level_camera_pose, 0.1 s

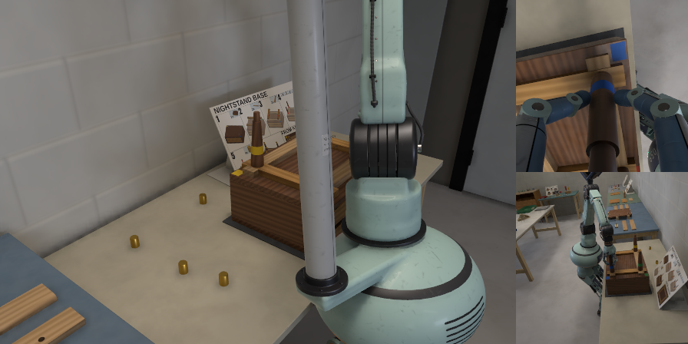R 329 485 1214, 0 100 0, 18 0 -98, 31, tips 0 -23 146, 21 12 147, -20 12 146. Base. Camera 752, -1 47 88, 100 1 0
R582621553500600500518500402031t500500500i500500500m500500500 B500500500

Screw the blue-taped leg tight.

R582621553500600500564500423044t500493500i505503500m495503500
